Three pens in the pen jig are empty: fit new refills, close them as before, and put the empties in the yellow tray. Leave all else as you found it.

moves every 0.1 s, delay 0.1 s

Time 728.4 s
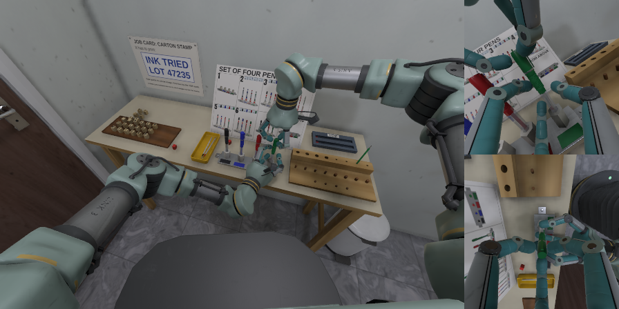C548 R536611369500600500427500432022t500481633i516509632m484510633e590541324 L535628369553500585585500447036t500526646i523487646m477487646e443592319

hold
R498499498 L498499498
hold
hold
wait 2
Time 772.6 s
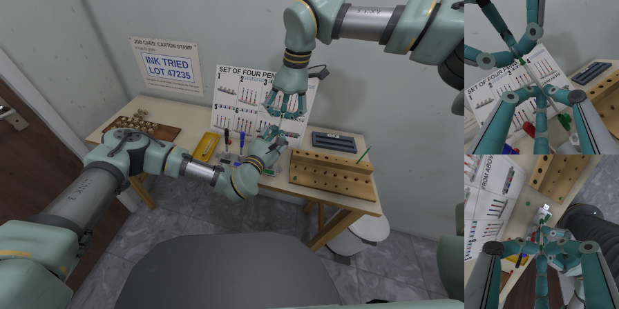C548 R536582368500600500470500405014t500485633i513507632m487508633e587521320 L534600368553499585585500447003t500512647i506496646m494496646e437577325

R528481497500509500500 L481496483482496489500
R550488497500516500500 L464493486468492480500i494509495m505509496
R568498496500522500500 L447490502458486472500i490506494m510506494
R578507496500525500500 L435487522452480467500
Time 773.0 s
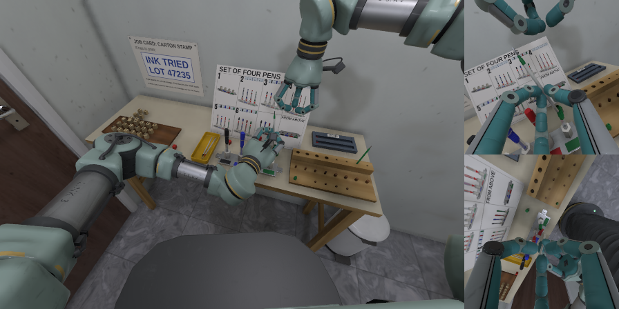C548 R548578368500600500458500409014t500485633i513507632m487508633e595520315 L526599365548514586586472457003t500512647i506496646m494496646e429579323

R582512497500526500500 L428485535451473464500
R583514497500526499500 L426484541452467463500e459481494
R583515497500527499500 L426484543455462464500
R583515496500527499500 L426485543459457466500
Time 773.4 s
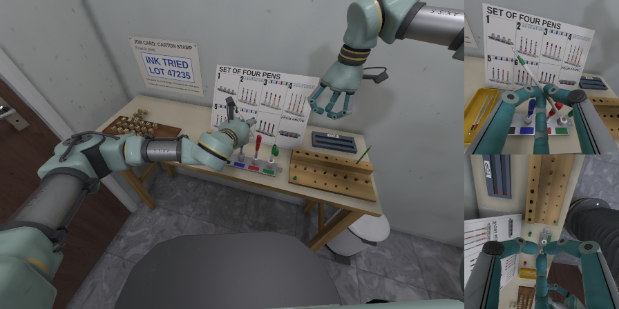C548 R574583368500600500434500425014t500485633i513507632m487508633e610524306 L502596378532544584571431510002t500512647i506495646m494495646e414575321

R583515496500527499500 L427486543463452467500
R583517496500526499500 L430493541467449469500
R582521496500526500500 L437505539470448469500
R575531496500526500500 L449519532472450468500
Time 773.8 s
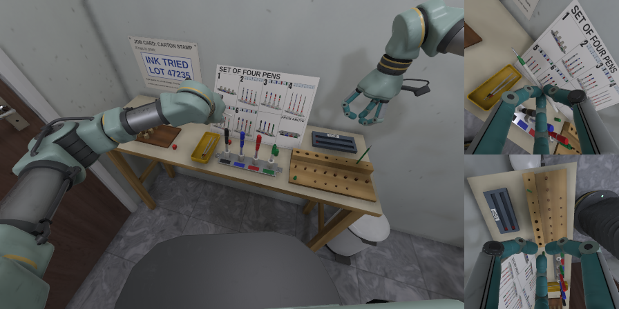C548 R600588367500600500415500447014t500485633i513507632m487508633e619529298 L480594391509568573525428564002t500512647i506495646m494495646e411568321

R564545497500526500500 L465532523472453466500
R547552497500523499500 L480540515473454465500
R528552498501518499500 L490545509473454465500i491508494m510508493
R513540498501512499500 L496546506472453467500
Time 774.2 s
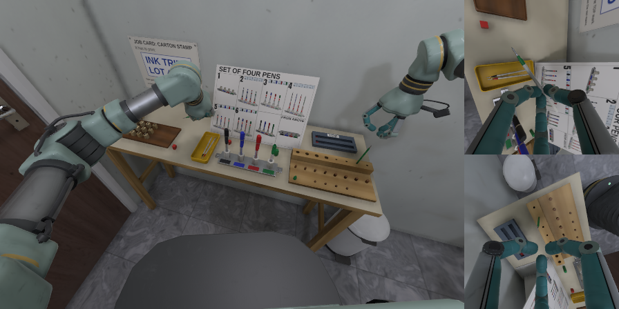C548 R617603366500600500405500470014t500485633i513507632m487508633e624538296 L471606398505585552463453580002t500512647i506495646m494495646e415571322

R504524498 L498547504472452470500
R500510498 L499547504471451474500
L500546503471451478500
L500545502474457482500
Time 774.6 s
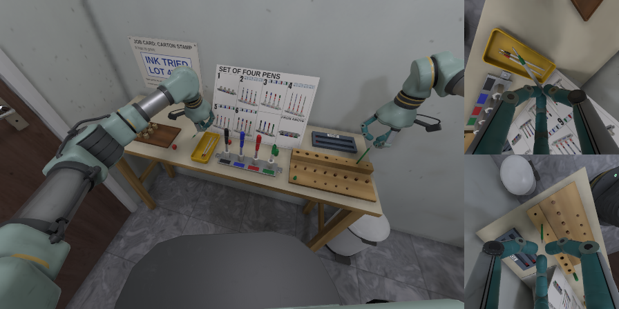C548 R619610366500600500403500476014t500485633i513507632m487508633e624542295 L471622399512595528417494556002t500512647i506495646m494496646e424574324

L500543501481469489500
L499541499489482494500
L499539498
L498531498
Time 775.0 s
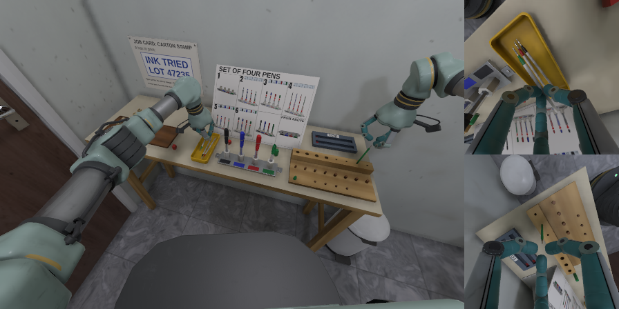C548 R619610366500600500403500476014t500485633i513507632m487508633e624542295 L471635399516598515405510531002t500512647i506495646m494496646e434576325

L499520497
hold
hold
hold
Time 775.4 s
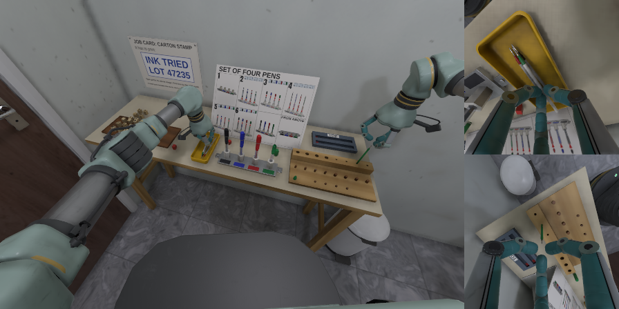C548 R619610366500600500403500476014t500485633i513507632m487508633e624542295 L471641399516598515405511530002t500512647i506495646m494496646e436579324

L499498498
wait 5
L500498497
hold
hold
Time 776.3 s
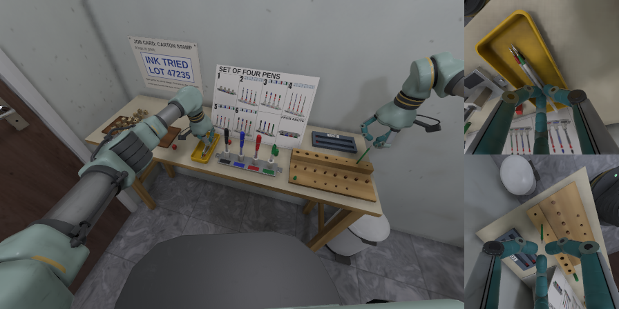C548 R619610366500600500403500476014t500485633i513507632m487508633e624542295 L471641399516598515405510530002t500512647i506495646m494496646e436579324

L499498497
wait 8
R499506498 Lt500494497i495505497m505505496
R499514498 Lt500499500i499500500m501500500
R499520498 Lt500501500i501499500m499499500
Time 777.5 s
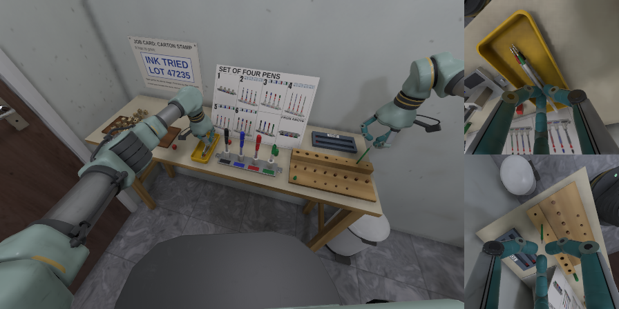C548 R619611366500600500403500476014t500485633i513507632m487508633e625543295 L471641399516598515405510530003t500513647i506495646m494495646e436579324

R499520498 Lt500502500i502499500m498499500
R499514498 Lt500503499i503499499m497499499
Lt500504499i505498500m494497500
Li505498500
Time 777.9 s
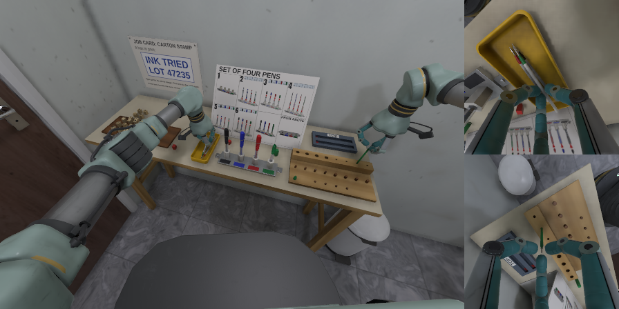C548 R619617366500600500403500476014t500485633i513507632m487508633e625545295 L471641399516598515405510530009t500516647i509494646m491494646e436579324

Lt500501500i504498501
Lt500499500i503499501m498500500
Rt500505500i496497500m505497500
Lm499500500
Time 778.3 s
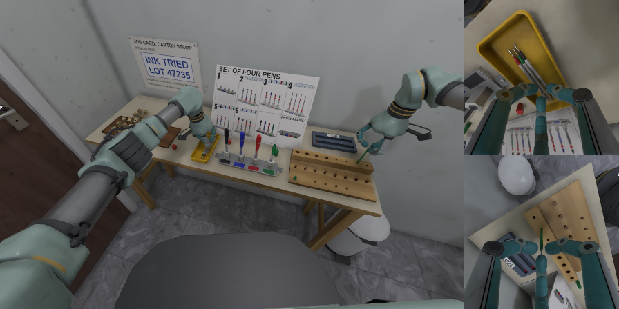C548 R619617366500600500403500476014t500485633i513507632m487507633e625545295 L471641399516598515405510530017t500517647i513492646m487492646e436579324

Rt500505500i496498500m505497500
Rt500505500i495498500m505497500 L499498497
Rt500505500i496498500m505497500
Rt500505500i496497500
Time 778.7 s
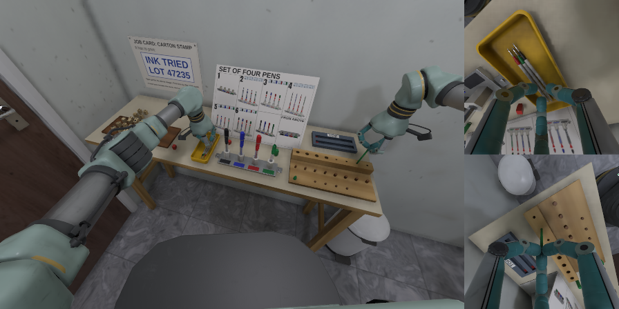C548 R619617366500600500403500476001t500492633i508505633m493504633e625545295 L471641399516598515405510530017t500517647i514492647m486492646e435579324

Rt500501498i498499498m503498497
Rt500503496i495497495m505497494
Rt500504495i493496493m508496492
Rm507496494
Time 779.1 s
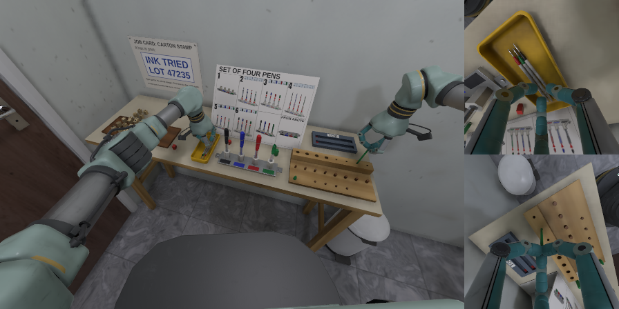C548 R619617366500600500403500476000t500493632i507504633m494503633e625545295 L471641399516598515405510530017t500517647i514492647m486492646e435579324

Rm507497495
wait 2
R499482499 L499480498t500508500i508496500m492496500
R499465499e496482503 L499463498503503501500t500509500i509495500m492495500
R495447499500499500500 L499449497510516506500i507496500m493496500
